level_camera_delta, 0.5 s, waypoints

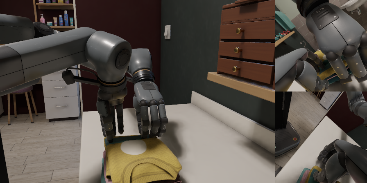R -75 239 522, 8 99 -15, -16 17 97, 32, tips 17 22 123, 26 71 125, 6 71 124, -15 71 121. L 16 240 536, -1 98 -19, -29 18 94, 32, tips 17 -22 124, 26 -71 124, 6 -71 125, -15 -71 121. Base. Camera 310, 0 24 97, 100 1 0

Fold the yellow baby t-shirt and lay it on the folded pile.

R494495526512500502500t500500500i500501500m500500500r500500500 L493495525512501503499t500500500i500500500m500500500r500500500 B500500500
